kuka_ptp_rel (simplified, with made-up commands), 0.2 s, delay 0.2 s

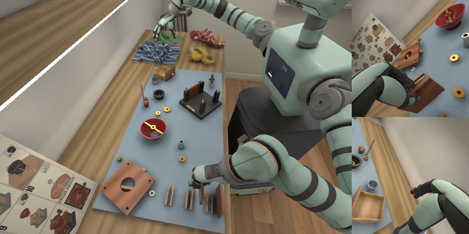R joints 75 83 -36 99 112 -91 49, 568 -320 202, 0 0 -100, 97 25 0, 81, tips 13 -10 103, 18 89 104, 3 90 105. L joints 29 78 4 113 99 -94 53, 508 388 109, 0 0 -100, -99 10 0, 3, tips 12 -32 104, 18 -46 105, 3 -48 105. Torso joints 180. Camera 598 555 594, -6 -65 -76, -100 9 0

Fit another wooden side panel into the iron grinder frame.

L: PTP_REL {A1 4.18, A2 0.01, A3 -1.83, A4 1.11, A5 5.55, A6 -0.92, A7 -4.16}
L: GRIP(0.0)
